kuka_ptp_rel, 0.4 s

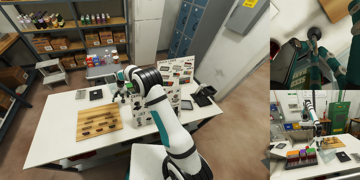R joints -33 52 78 0 50 13, 598 348 86, 0 0 -100, 94 33 0, 9, tips 0 -14 147, 89 -29 145, 8 10 148, -7 8 147, -100 -33 140. Torso joints 771. Base. Camera 21 194 854, 65 4 -76, 7 -100 0

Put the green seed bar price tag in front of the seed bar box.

PTP_REL {A1 0.00, A2 -0.03, A3 0.05, A4 0.00, A5 -0.02, A6 0.00}
GRIP(28.5)
SET_thumb({thumb_x 0.0, thumb_y -9.1, thumb_z -0.6})
SET_index({index_x 19.1, index_y -6.3, index_z -12.0})
SET_middle({middle_x 5.8, middle_y 8.6, middle_z -1.0})
SET_ring({ring_x -5.7, ring_y 9.0, ring_z -0.3})
SET_little({little_x -10.5, little_y -2.8, little_z -8.9})
